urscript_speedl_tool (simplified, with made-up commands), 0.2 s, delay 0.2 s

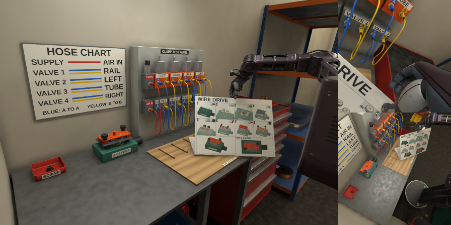R 355 208 995, 1 100 0, -6 0 100, 26, tips 13 20 105, 20 60 105, 5 59 105, -8 34 56, -18 33 50. Base. Camera 497, 1 30 95, 100 -4 0

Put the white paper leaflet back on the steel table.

speedl(in_tool([0.003, -0.004, 0.020, 0.00, 0.00, 0.00]), a=5)
rq_move(207)
set_thumb([0.000, 0.016, -0.006])
set_index([0.000, -0.010, -0.005])
set_middle([0.000, -0.008, -0.006])
set_ring([0.000, 0.000, -0.002])
set_little([-0.002, -0.003, -0.002])
set_base([0.000, 0.000, 0.00])
